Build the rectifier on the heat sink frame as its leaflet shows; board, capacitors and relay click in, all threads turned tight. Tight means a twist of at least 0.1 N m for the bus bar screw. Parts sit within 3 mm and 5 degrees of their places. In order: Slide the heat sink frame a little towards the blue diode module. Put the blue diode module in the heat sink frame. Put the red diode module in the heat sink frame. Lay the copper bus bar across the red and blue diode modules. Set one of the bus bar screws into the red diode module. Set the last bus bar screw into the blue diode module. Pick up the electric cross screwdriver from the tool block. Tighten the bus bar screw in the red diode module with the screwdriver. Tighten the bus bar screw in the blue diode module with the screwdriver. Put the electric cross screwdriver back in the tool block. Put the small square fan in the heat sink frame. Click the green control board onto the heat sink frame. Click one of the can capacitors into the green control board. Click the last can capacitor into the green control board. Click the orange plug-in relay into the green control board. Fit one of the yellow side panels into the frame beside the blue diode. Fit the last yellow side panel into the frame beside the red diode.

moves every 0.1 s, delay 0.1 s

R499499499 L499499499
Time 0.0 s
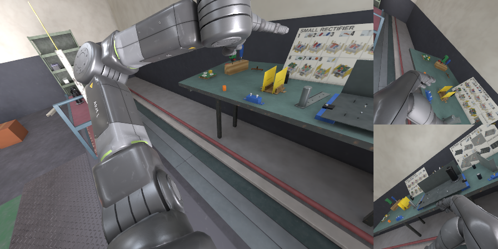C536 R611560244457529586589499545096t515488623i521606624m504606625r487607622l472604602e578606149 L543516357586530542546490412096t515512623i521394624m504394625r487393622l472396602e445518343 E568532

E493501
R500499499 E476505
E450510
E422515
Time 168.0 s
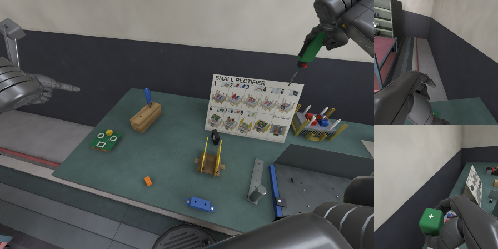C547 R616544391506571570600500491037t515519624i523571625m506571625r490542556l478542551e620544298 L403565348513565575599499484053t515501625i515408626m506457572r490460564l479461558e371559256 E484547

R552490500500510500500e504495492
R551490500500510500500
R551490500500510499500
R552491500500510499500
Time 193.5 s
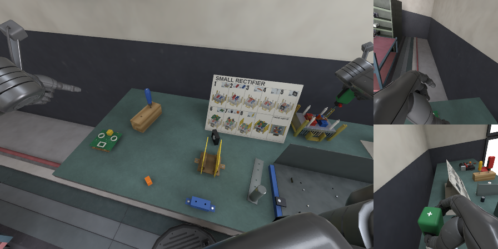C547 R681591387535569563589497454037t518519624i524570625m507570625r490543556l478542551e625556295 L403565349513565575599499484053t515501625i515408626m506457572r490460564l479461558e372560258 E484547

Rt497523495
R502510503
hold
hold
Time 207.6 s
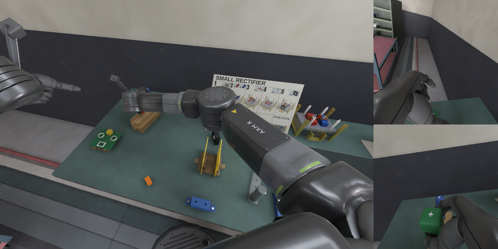C547 R438613398444571543556494583041t515516624i524572625m507572626r490543556l478542551e522568328 L403565348513565575599499484053t515501625i515408626m506457572r490460564l479461558e372560257 E484547

Rt500495500i500506500m500506500r500499501l500499501
R500499502i500507500m500507500r500498504l500499504
R501487502t500498500i500506500r500499503l500499503
R501472501r500499506l501499506
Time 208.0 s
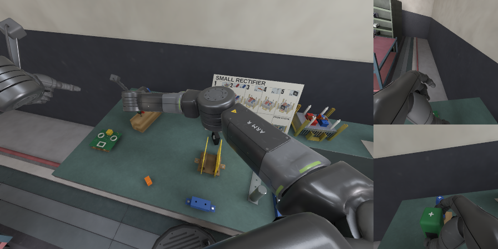C547 R437613398444571543556494583050t515512624i524577625m507578626r490542558l478541553e522568328 L403565348513565575599499484053t515501625i515408626m506457572r490460564l479461558e372560257 E484547

R505463500500499500500t500501500r500499505
R512463499500497498500t500501500r500499505
R527474496499494496500l500500502
R541489492497492495500r500500502
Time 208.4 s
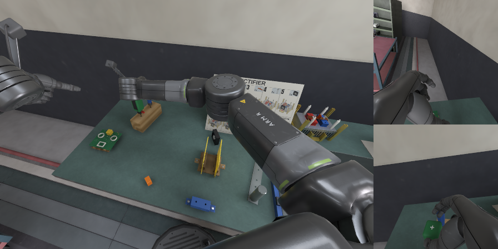C547 R440598397444572542554493584053t515513624i524580625m507580626r490540564l479540558e527559331 L403565348513565575599499484053t515501625i515408626m506457572r490460564l479461558e372560257 E484547

R549500491497490494500
R551506490497489493500
R550508489497489492500
R549508488497489493500
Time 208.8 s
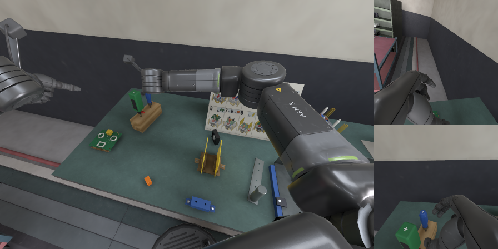C547 R459596392446578532541491591052t515513624i524580625m507580626r490540566l479540559e551554335 L403565348513565575599499484053t515501625i515408626m506457572r490460564l479461558e372560257 E484547

R549508488497489493500
R549508490497490493500
R541507492498492494500
R530506494498494496500
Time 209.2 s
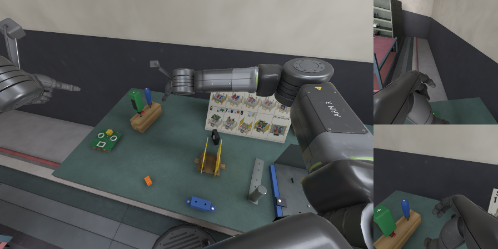C547 R480598386451584521526491596052t515513624i524580625m507580626r490540566l479540559e574551333 L403565348513565575599499484053t515501625i515408626m506457572r490460564l479461558e372560257 E484547

R516504498499496498500
hold
hold
hold
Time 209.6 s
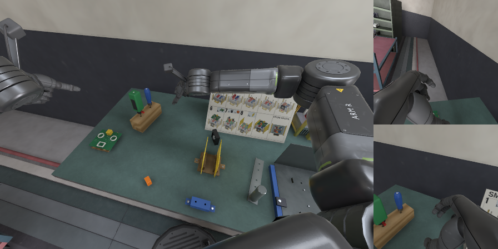C547 R488599384453586517519491598052t515513624i524580625m507580626r490540566l479540559e582551330 L403565348513565575599499484053t515501625i515408626m506457572r490460564l479461558e372560257 E484547

hold
Rt500498501i499504501m499495498
Rt500490501i497512501m498479488
Rt500481500i494520500m499466469
R501501501t500479498i494520498m500471460
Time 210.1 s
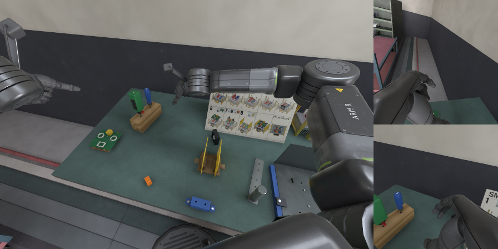C547 R488599384453586517519491598054t515510625i523585626m506572622r490540566l479540559e582551330 L403565348512565575599499484053t515501625i515408626m506457572r490460564l479461558e372560257 E484547

Rt500485497i494513497m501485467
Ri497505498m501497480
Rt500497499m500499491
Rm500500495
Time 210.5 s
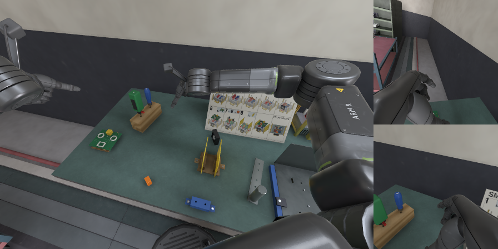C547 R488599384453586517519491598070t515489623i515605624m506544579r490540566l479540559e582551330 L403565348513565575599499484053t515501625i515408626m506457572r490460564l479461558e372560257 E484547

Rm500500498
hold
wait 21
R512510499499498498500t500510502i500495501
R525518496498495496500i500490501
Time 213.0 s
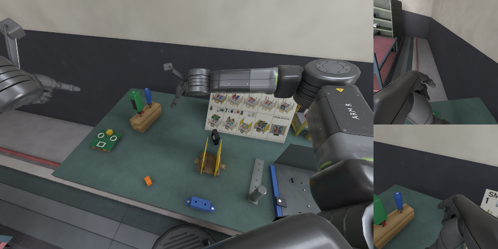C547 R489600384453587517519491598071t515488623i515603624m506544574r490540566l479540559e582551330 L403565348513565575599499484053t515501625i515408626m506457572r490460564l479461558e372560257 E484547

R535523493498493495500t500509501i500495500
R538525492498492495500t500505500
R539527492498492495500t500499500i500502500
R540528491498492494500t500506501i500493501m500500499r500500499l500500499
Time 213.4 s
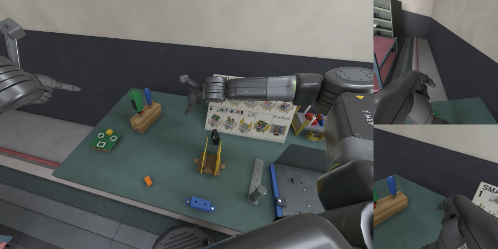C547 R504609380458590510508493599056t515499625i515596625m506544574r490540566l479540559e593553325 L403565348513565575599499484053t515501625i515408626m506457572r490460564l479461558e372560257 E484547

R539527491498492494500t500502500i500496500m501500500r499500500l500499500
R539527491497492494500t500507501i500494501m500500499r500500499e526500481
R539527491497492495500t500514500i500488501m500500497r500500497l500500498e525498480
R539526491498492495500t500498499i500502499m500500501r500500501l501500500
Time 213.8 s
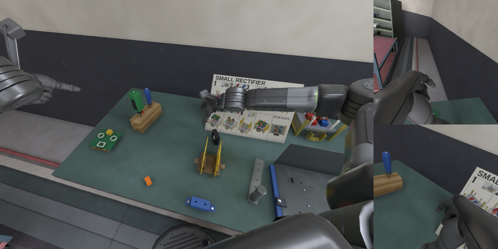C547 R521621375466594502495496600049t515503625i515591626m506544574r490540565l478539559e605555317 L403565348513565575599499484053t515501625i515408626m506457572r490460564l479461558e372560257 E484547

R539526492498492494500t500494499m500500501r500500501
R537526492498492494500m500500502r500500502
R527525494498494496500
R516523497499497498500
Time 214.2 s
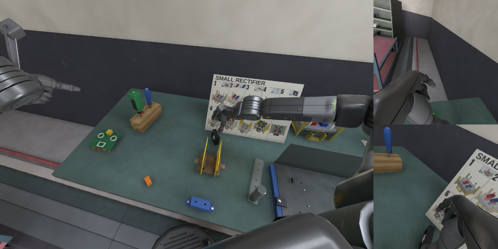C547 R537631370474596496484499599052t515501625i515593625m506544574r490540566l479539559e614556309 L403565348513565575599499484053t515501625i515408626m506457572r490460564l479461558e372560257 E484547

R507515500499499499500
hold
hold
hold
R499509502
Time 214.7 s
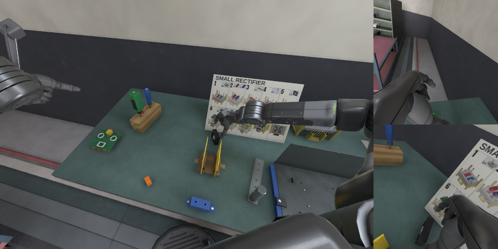C547 R540636370475597495482501598053t515500625i515593625m506544574r490540566l479539559e615557308 L403565348513565575599499484053t515501625i515408626m506457572r490460564l479461558e372560257 E484547

R498517502
R499519502
R499517502
R499515501
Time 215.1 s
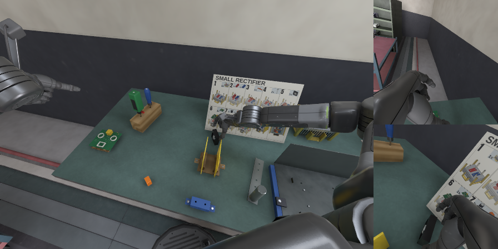C547 R539642370475597495482501598053t515500625i515593625m506544574r490540566l479539559e613559309 L403565348512565575599499484053t515501625i515408626m506457572r490460564l479461558e372560257 E484547

R499513501
R500508501
hold
hold
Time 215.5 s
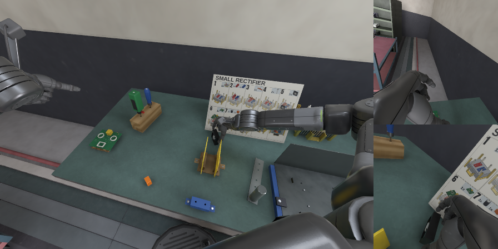C547 R538646369475597495482501598053t515500625i515593625m506544574r490540566l479539559e612562310 L403565348513565575599499484053t515501625i515408626m506457572r490460564l479461558e372560257 E484547

hold
Rt500504500i500493501
hold
Rt500504500
Rt500504500i500497500
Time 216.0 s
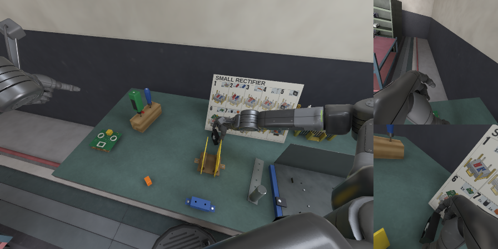C547 R538646369475597495482501598047t515503625i515587626m506544574r490540566l479539559e612562310 L403565348512565575599499484053t515501625i515408626m506457572r490460564l479461558e372560257 E484547

Rt500504500i500497500
Rt500504500
Rt500504500i499497500
Rt500504500i499497500
Rt500504500i500497500
Rt500504500i500502500
Rt501506500i501495500m500500499r500500499
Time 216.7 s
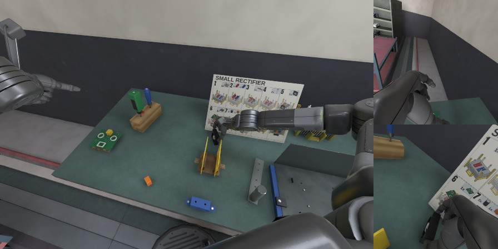C547 R538646369475597495482501598038t515510624i515583626m506544574r490540566l479539559e612562310 L403565348513565575599499484053t515501625i515408626m506457572r490460564l479461558e372560257 E484547

Rt501513499i501486498m500500497r500500497l500500498
Rt501518498i502478497l500500497
Ri502480497m500500497r500500497
R500494502t501522497i502479497m500500497r500500497l501501497
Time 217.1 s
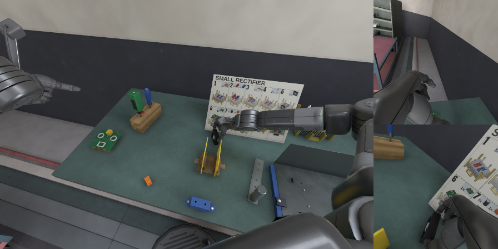C547 R538646369475597495482501598036t515512625i515581625m506544572r490540563l479539557e612562310 L403565348513565575599499484053t515501625i515408626m506457572r490460564l479461558e372560257 E484547

R501479502m500500497r500500497
R501466502m500500497r500500497l501501498e511482490
R501461501m500500497r500500497l500500498e511480490
R501459501
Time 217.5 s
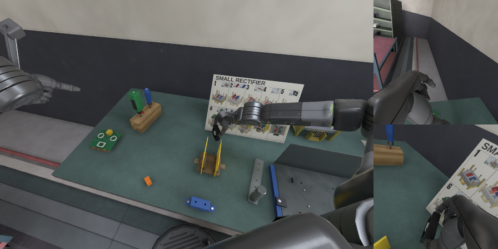C547 R538634370475597495482500598036t515512625i515581625m506544568r490540560l479540554e614558308 L403565348513565575599499484053t515501625i515408626m506457572r490460564l479461558e372560257 E484547

R502459502500500500500t502521497m500500497r500501498l500500498
R503457502
R508458501500502500500
R516463502500507501500m500501498r499501499l500501499
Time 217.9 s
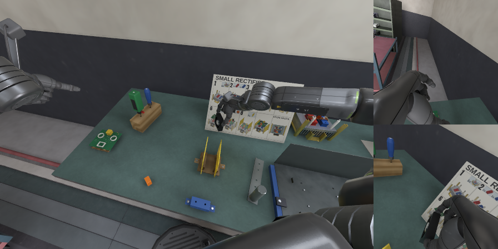C547 R539615369475597496482500598036t515512625i515581625m506544565r491541558l479540552e618552304 L403565348513565575599499484053t515501625i515408626m506457572r490460564l479461558e372560257 E484547

R528470502499511501500
R538481501499515501500
R542493501499517501500r500501499l500501499
R543501501500518501500
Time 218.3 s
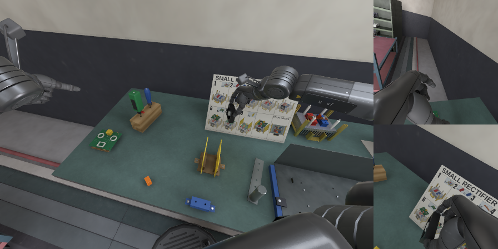C547 R552603369473596500501500600036t515512625i515581625m506545563r490542557l478541551e624551295 L403565348513565575599499484053t515501625i515408626m506457572r490460564l479461558e372560257 E484547

R544504502500518501500
R544505501500518501500
R544504501500518501500
R543504501499518501500
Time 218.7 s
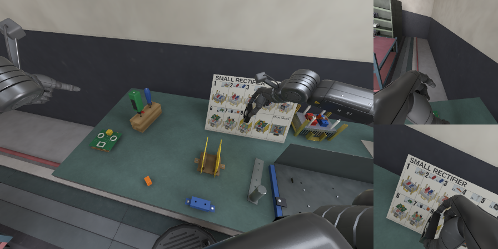C547 R571604369472596508528500596036t515512625i515581625m506545563r490542556l478542551e629554285 L403565348513565575599499484053t515501625i515408626m506457572r490460564l479461558e372560257 E484547

R543504502499518501500
R543504502500518501500
R544504501500518501500
R544504501500518501500e504508481
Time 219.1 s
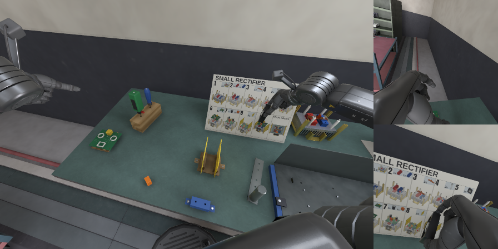C547 R589605370474595515553501585036t515512625i515581625m506545563r490542556l478542551e632557277 L403565348513565575599499484053t515501625i515408626m506457572r490460564l479461558e372560257 E484547

R543504501500518501500e503508483
R543504501499518501500e503507486
R543504501499518501500
R543506501499518501500
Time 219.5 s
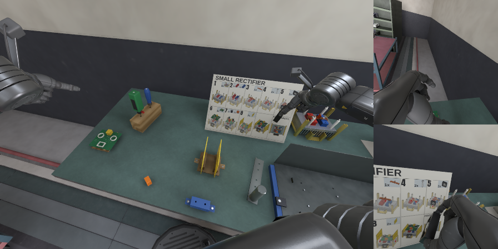C547 R608606370477595521574503567036t515512625i515581625m506545563r490542556l478542551e633559272 L403564348513565575599499484053t515501625i515408626m506457572r490460564l479461558e372560257 E484547

R543504502500518501500
R543504501500518500500
R543504501500518500500
R543504501500518501500
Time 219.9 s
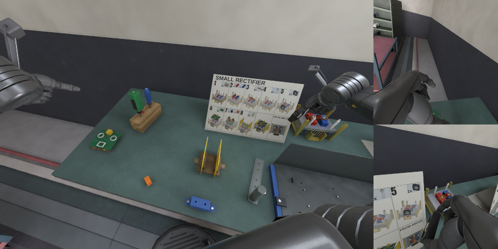C547 R627607370482595527589504545036t515512625i515581625m506545563r490542556l478542551e633559270 L403564348513565575599499484053t515501625i515408626m506457572r490460564l479461558e371560257 E484547

R543504502500518501500
R543504502499518501500
R542504502499518501500
R542505501500518501500
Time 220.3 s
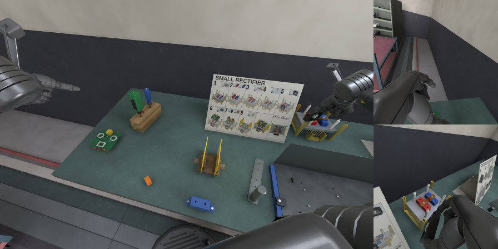C547 R646607370488594531598506519036t515512625i515581625m506545563r490542556l478542551e633558272 L403564348513565575599499484053t515501625i515408626m506457572r490460564l479461558e371560257 E484547

R542506502500518501500
R540513502500517500500
R536523502500515500500
R529533502500512500500
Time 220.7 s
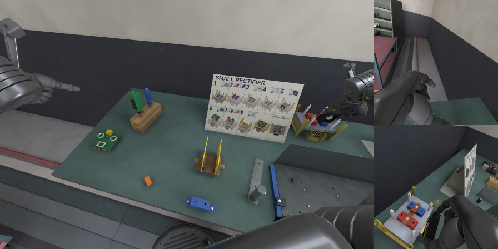C547 R664611370495594533599507493036t515512625i515581625m506545563r490542556l478542551e631556279 L403564348512565575599499484053t515501625i515408626m506457572r490460564l479461558e371560257 E484547

R519540502500508500500
R510541502500504500500
R504536501
R501525501
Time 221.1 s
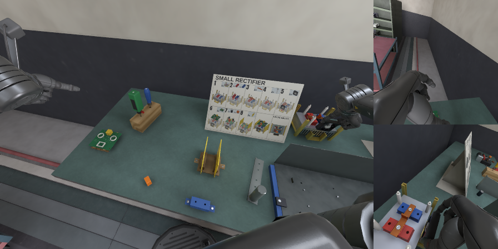C547 R671627370498594534598508483036t515512625i515581625m506545563r490542556l478542551e628557286 L403564348512565575599499484053t515501625i515408626m506457572r490460564l479461558e371560256 E484547

R501513501
Rt503521497i501479497r500501500
hold
hold
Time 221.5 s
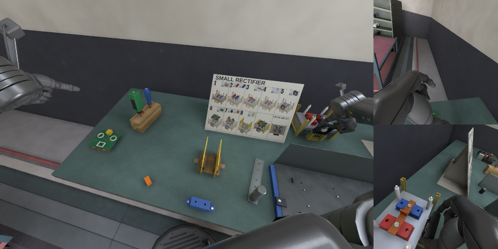C547 R671631370498594534598508483036t516512625i515581625m506545563r490543556l478542551e627558288 L403564348513565575599499484053t515501625i515408626m506457572r490460564l479461558e371560256 E484547

hold
hold
R502503503
Rt500521497
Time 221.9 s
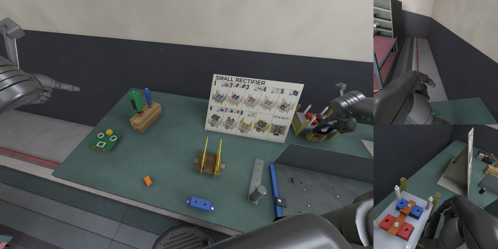C547 R671631370498594534598508483036t517512625i514581625m506545563r490543556l478542551e627558288 L403564348512565575599499484053t515501625i515408626m506457572r490460564l479461558e371560257 E484547

hold
hold
R501503502500499500500
R502504502500497500500
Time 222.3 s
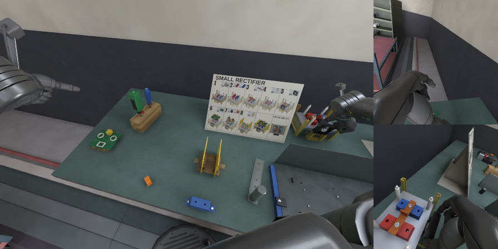C547 R671631370498594534598508483036t517512625i514581625m506545563r490543556l478542551e627558289 L403564348513565575599499484053t515501625i515408626m506457572r490460564l479461558e371560257 E484547

R502504502500497499500
R502503502500498499500t499521497i503479497
R501504503500498500500
R502506503
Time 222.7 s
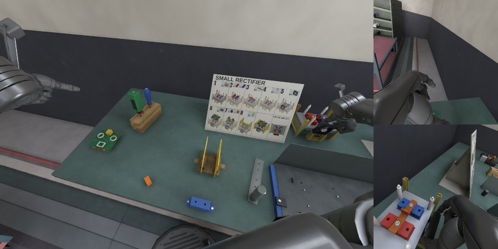C547 R671632370498594534599507487036t515512625i515581625m506545563r490543556l478542551e627558288 L403564348513565575599499484053t515501625i515408626m506457572r490460564l479461558e371560257 E484547

R502507503500500500500
R502506502
R503505501
R504505501
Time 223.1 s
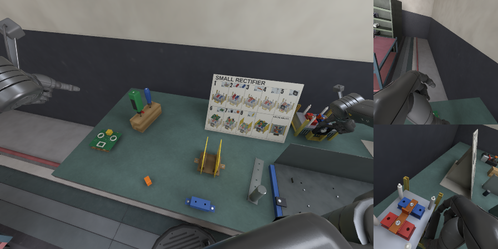C547 R671633371498594534599507488036t515512625i515581625m506545563r490543556l478542551e627558289 L403564348513565575599499484053t515501625i515408626m506457572r490460564l479461558e371560257 E484547

R502506502499500498500
R500507503498500495500
R498508503497500495500e501497500
R498509502496500496500e501495501
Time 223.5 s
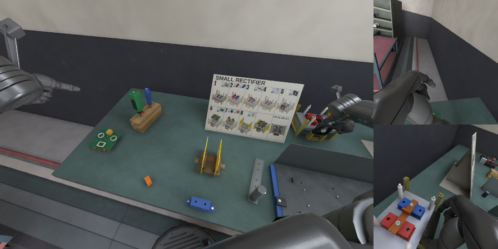C547 R671633371501594533599503487036t516512625i515581625m506545563r490543556l478542551e627558290 L403565348513565575599499484053t515501625i515408626m506457572r490460564l479461558e372560257 E484547

Re501497499
hold
hold
hold
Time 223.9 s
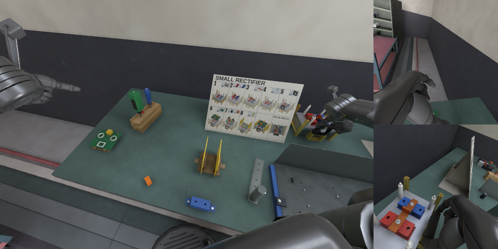C547 R671634371504595531599500487035t517513624i516582625m506545563r490543556l478542551e626557292 L403565348513565575599499484053t515501625i515408626m506457572r490460564l479461558e372560257 E484547

R501501501
R501495501500501501500
R502496501502502501500
R501499500503502501500
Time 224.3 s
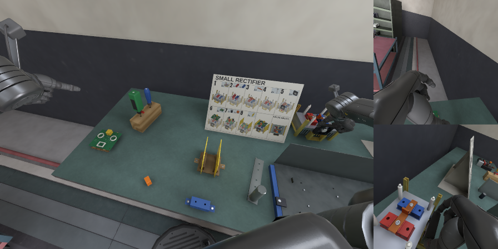C547 R671632370503595532599501486036t515513625i515582625m506545563r490543556l478542551e626557290 L403565348512565575599499484053t515501625i515408626m506457572r490460564l479461558e371560257 E484547

R500501499503502501500
R501502499503502502500
R502503500503502502500
R501503500503502502500
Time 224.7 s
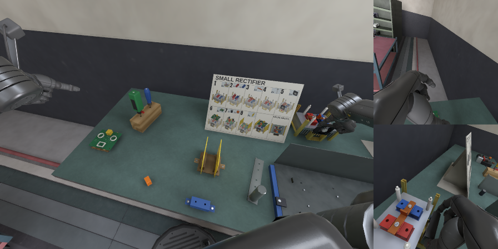C547 R671631370502593536599504483036t515513625i515582625m506545563r490543556l478542551e628557288 L403565348513565575599499484053t515501625i515408626m506457572r490460564l479461558e371560257 E484547

R501503500502502501500
R501503500502502501500
hold
hold
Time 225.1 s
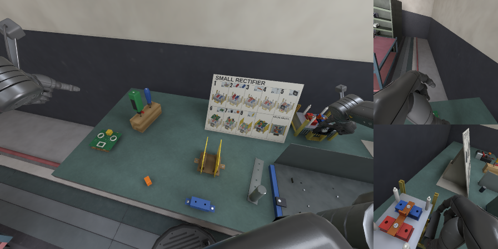C547 R670631369502592539598506481036t515513624i515582625m506545563r490543556l478542551e628557286 L403565348513565575599499484053t515501625i515408626m506457572r490460564l479461558e371560256 E484547

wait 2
R502503504
R502503505500499500500t502520497
R501504504
R501504503
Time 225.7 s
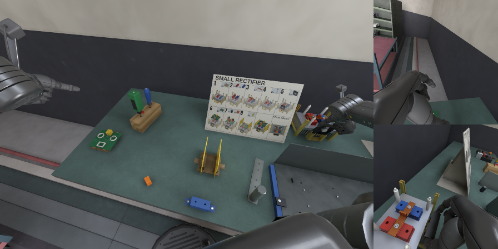C547 R671632370502592540598506481036t515513624i515582625m506545563r490543556l478542551e628557286 L403565348512565575599499484053t515501625i515408626m506457572r490460564l479461558e371560257 E484547

R502503504500500499500
R502504504
R501506504
R501507503
